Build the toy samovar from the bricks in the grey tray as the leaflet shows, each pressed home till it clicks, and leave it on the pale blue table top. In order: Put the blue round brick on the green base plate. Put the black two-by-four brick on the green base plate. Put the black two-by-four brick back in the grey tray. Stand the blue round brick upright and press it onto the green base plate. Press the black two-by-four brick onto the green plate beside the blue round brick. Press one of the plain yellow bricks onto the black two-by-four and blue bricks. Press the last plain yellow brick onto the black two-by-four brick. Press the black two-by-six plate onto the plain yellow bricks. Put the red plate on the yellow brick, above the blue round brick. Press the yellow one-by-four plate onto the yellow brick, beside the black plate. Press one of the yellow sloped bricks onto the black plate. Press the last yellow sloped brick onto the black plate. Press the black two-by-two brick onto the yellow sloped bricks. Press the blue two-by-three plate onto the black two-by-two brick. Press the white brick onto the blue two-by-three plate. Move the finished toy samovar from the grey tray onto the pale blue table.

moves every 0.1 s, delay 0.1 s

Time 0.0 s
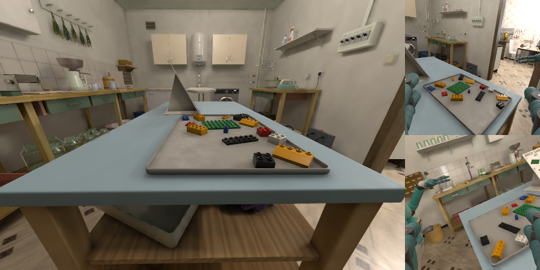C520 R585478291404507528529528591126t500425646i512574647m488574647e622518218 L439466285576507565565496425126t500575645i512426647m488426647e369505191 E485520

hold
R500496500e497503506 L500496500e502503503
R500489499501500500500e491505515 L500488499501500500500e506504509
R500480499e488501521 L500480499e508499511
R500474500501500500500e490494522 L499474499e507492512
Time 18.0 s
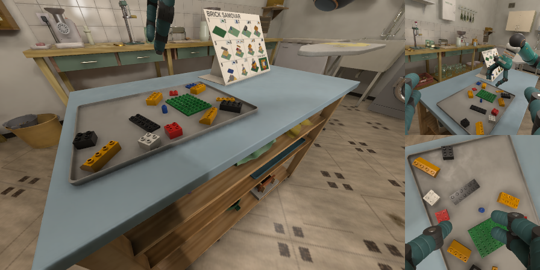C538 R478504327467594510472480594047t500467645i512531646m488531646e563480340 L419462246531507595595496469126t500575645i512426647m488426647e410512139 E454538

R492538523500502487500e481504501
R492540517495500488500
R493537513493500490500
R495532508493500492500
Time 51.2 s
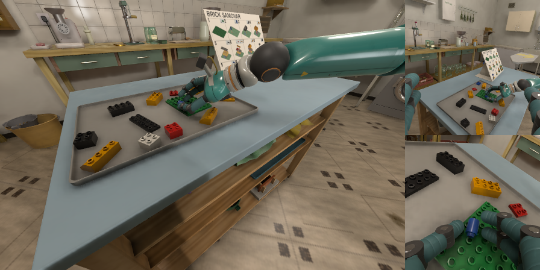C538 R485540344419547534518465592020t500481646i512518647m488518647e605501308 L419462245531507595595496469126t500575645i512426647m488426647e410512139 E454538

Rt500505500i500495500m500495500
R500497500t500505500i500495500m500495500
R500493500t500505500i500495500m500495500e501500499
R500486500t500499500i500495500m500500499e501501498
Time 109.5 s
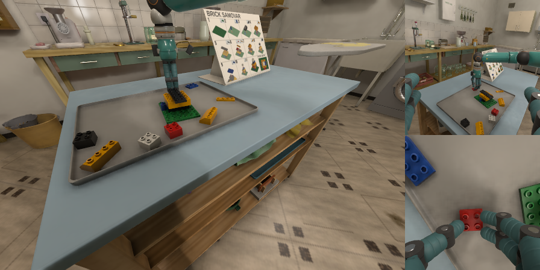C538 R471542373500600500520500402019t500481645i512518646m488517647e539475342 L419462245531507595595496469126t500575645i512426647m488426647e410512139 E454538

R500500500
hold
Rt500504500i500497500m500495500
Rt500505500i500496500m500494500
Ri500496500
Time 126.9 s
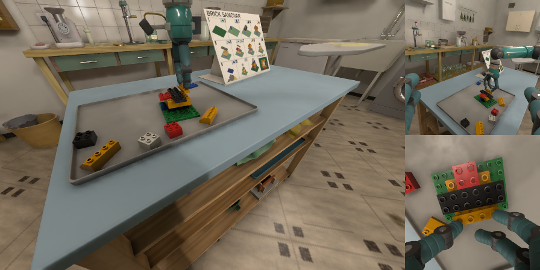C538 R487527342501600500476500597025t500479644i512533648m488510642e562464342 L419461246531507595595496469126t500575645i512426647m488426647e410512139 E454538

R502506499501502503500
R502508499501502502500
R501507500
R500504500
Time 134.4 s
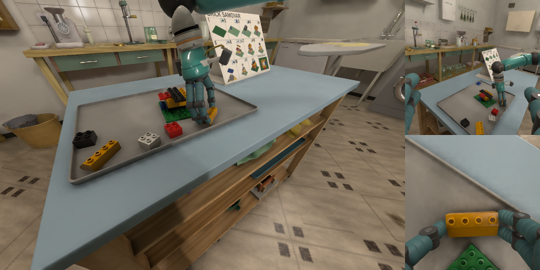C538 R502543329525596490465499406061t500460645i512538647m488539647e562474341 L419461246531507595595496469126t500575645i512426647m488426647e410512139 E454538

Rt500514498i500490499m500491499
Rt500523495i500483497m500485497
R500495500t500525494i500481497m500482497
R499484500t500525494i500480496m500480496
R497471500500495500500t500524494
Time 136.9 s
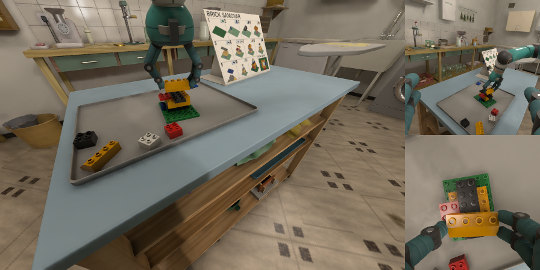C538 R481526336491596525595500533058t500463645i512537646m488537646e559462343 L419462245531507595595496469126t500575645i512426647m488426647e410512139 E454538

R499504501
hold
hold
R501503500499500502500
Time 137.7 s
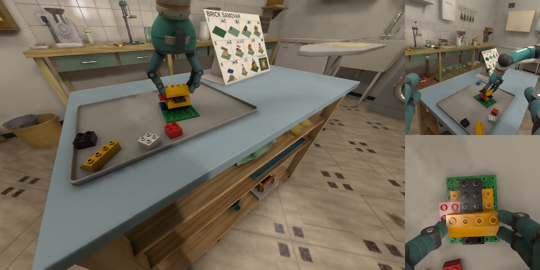C538 R481530337487596524592503540058t500463645i512537646m488537646e562463342 L419462245531507595595496469126t500575645i512426647m488426647e410512139 E454538

R500502500
hold
hold
R500505500
R500508500
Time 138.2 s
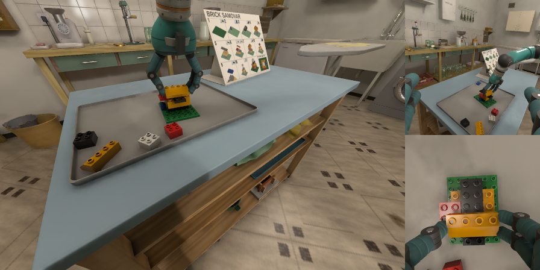C538 R481530337486596524592503540058t500463645i512537646m488537646e562464342 L419462245531507595595496469126t500575645i512426647m488426647e410512139 E454538

R500511500
R500514500
R501516500
R501517500
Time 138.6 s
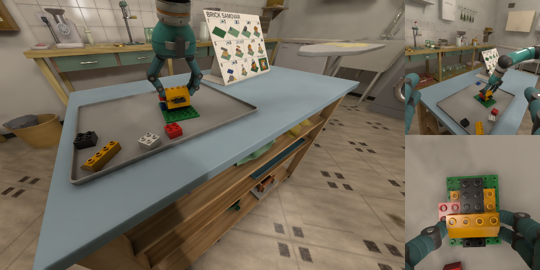C538 R481531337486596525592503540057t500463645i512538646m488538646e561465342 L419462245531507595595496469126t500575645i512426647m488426647e410512139 E454538

R501517500
hold
R501513500
R501508500
R501504500
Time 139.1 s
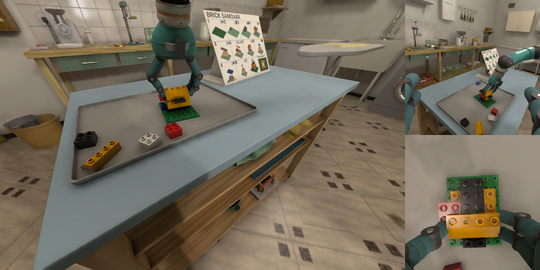C538 R481531337486596525592503540057t500464645i512538645m488538645e561465342 L419462245531507595595496469126t500575645i512426647m488426647e410512139 E454538

R501501500
R501501500
hold
hold
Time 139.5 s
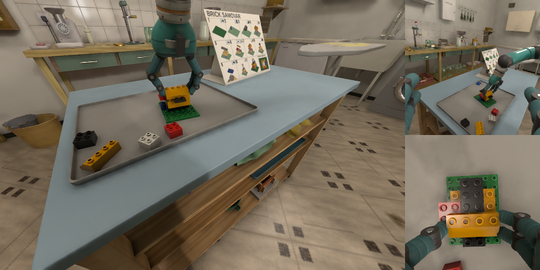C538 R481531337486596524592503540057t500463645i512538646m488538646e562464342 L419462245531507595595496469126t500575645i512426647m488426647e410512139 E454538

hold
R500501500t500518496i500485498m500486498
Rt500506499i500495500m500495500
R500500500t500499500i500501500m500501500
Rt500498500i500502500m500502500
R500498500t500497500i500503500m500503500
R500495500t500496500i500504500m500504500
R500488499500499500500t500494500i500505500m500505500
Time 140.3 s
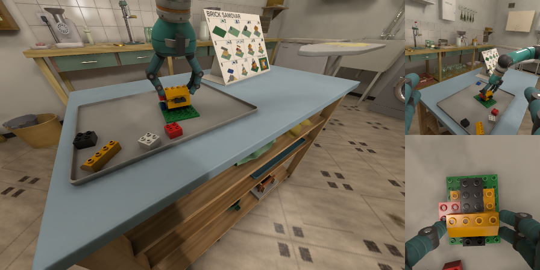C538 R481530337486596524592503540064t500459645i512540646m488540646e562464342 L419462245531507595595496469126t500575645i512426647m488426647e410512139 E454538

R497483496499498499500t500496500i500503500m500503500
R488483485496491496500
R479488472493484492500i500500501
R473498464492480489500
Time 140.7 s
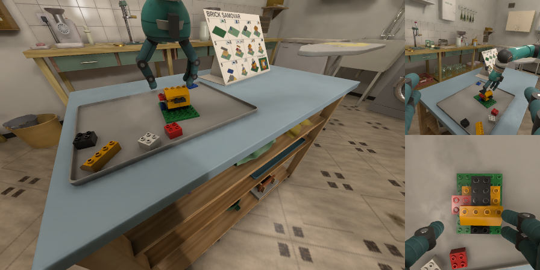C538 R478524332488597519587501549071t500455645i512544646m488544646e559462342 L419462245531507595595496469126t500575645i512426647m488426647e410512139 E454538

R471508461491478488500e447511500
R470512460491477488500t500500501
R470512460491477488500
R470512460491477488500
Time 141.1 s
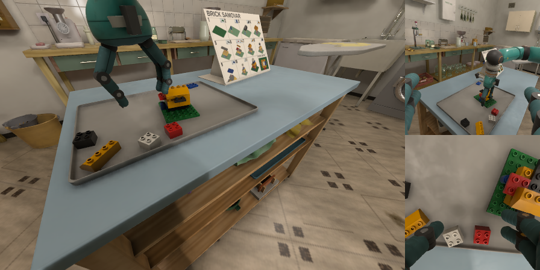C538 R466526315502600505566495575071t500455645i512544647m488544646e538466343 L419461246531507595595496469126t500575645i512426647m488426647e410512139 E454538

R470512460491477488500
R470512461491478489500
R472512463491480490500
R480513472493485492500
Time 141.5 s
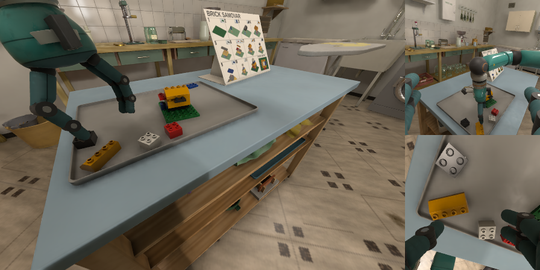C538 R454531298520598495537497593071t500455646i512544647m488544646e513472335 L419462246531507595595496469126t500575645i512426647m488426647e410512139 E454538

R488512483496491495500
R495508493499496498500
hold
R500500501500500501500
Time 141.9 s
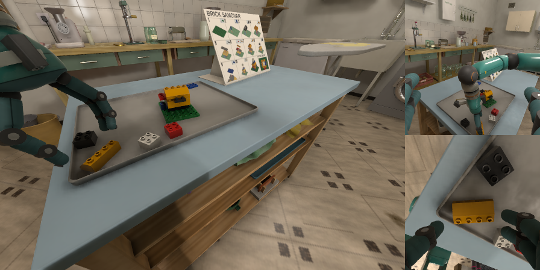C538 R449535291527596493525500597071t500455646i512544647m488544646e502476328 L419462245531507595595496469126t500575645i512426647m488426647e410512139 E454538

hold
R500502500
R502509500499499501500
R504517500
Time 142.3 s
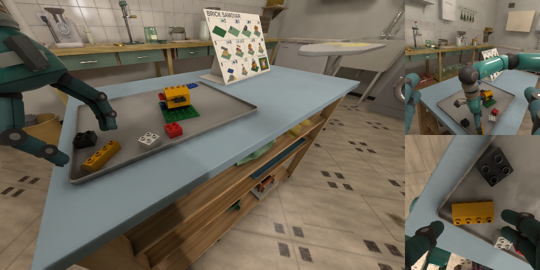C538 R449536291526596493525501597071t500455646i512544647m488544646e502476328 L419462245531507595595496469126t500575645i512426647m488426647e410512139 E454538

R503519501499500501500
R501515500500500501500
R500509500
hold
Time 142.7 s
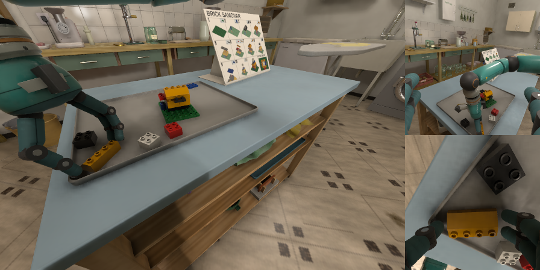C538 R450543291525596492524502597071t500455646i512544647m488544646e504479329 L419462245531507595595496469126t500575645i512426647m488426647e410512139 E454538

hold
Rt500503500i500496500m500495501
Rt500504500i500495500
Rt500505500
Rt500504500i500495500m500495500
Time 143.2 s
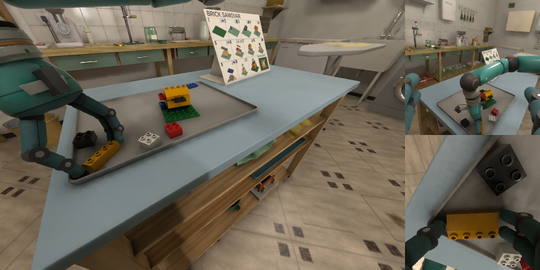C538 R450543291525597492524502597065t500458646i512541647m488540647e504480328 L419462246531507595595496469126t500575645i512426647m488426647e410512139 E454538

Rt500505500i500495500m500495500
Rt500501500i500495500m500499500
Ri500495500
Rt500505499i500497499m500496499
Rt500515497i500490498m500488498
Rt500524494i500484497m500482496
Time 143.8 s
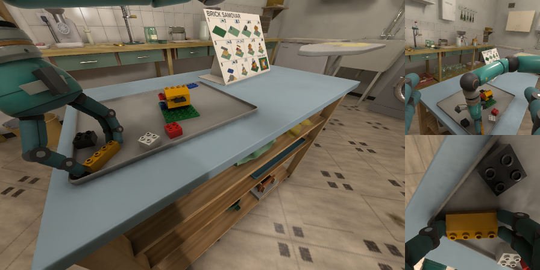C538 R450543291525597492524502597060t500460646i512538647m488538647e504480328 L419462245531507595595496469126t500575645i512426647m488426647e410512139 E454538

R500499500t500525494i500482497m500481496
R501492501t500525494i500481497m500480496
R502483504500502500500
R507476515500508500500
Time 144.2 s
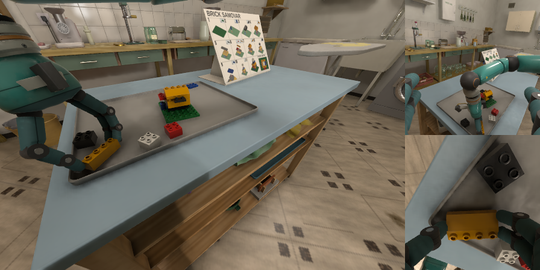C538 R450541292525597492524502597058t500462645i512537646m488537646e504479329 L419462245531507595595496469126t500575645i512426647m488426647e410512139 E454538

R513474527500513500500
R518477536499517499500
R521482541499520499500
R522485543500521499500
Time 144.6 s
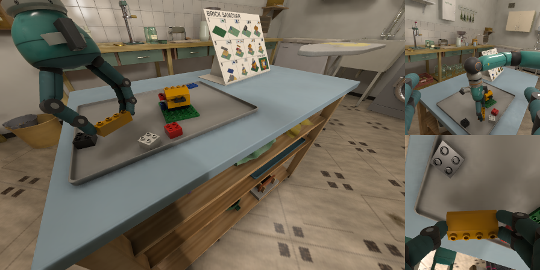C538 R456530304523596487544502590058t500462645i512537646m488537646e513473335 L419462245531507595595496469126t500575645i512426647m488426647e410512139 E454538

R522485543500521499500
R522485543500521499500
R522485544501521500500
R522485543501521500500
